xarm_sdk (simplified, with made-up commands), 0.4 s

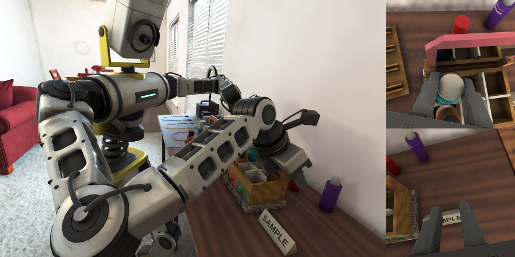R 548 -52 236, 52 42 -74, 62 -79 -1, 23. L 444 236 205, 54 19 -82, 33 -94 0, 29. Base. Camera 459 -486 473, -34 88 -33, 92 38 5
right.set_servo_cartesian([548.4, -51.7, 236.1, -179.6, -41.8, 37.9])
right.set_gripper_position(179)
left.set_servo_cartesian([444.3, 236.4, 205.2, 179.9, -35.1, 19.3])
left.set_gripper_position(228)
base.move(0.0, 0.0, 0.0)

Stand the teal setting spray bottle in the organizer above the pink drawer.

right.set_servo_cartesian([548.3, -51.7, 236.1, -179.6, -41.8, 37.9])
left.set_gripper_position(313)
base.move(-0.1, 0.1, 0.0)
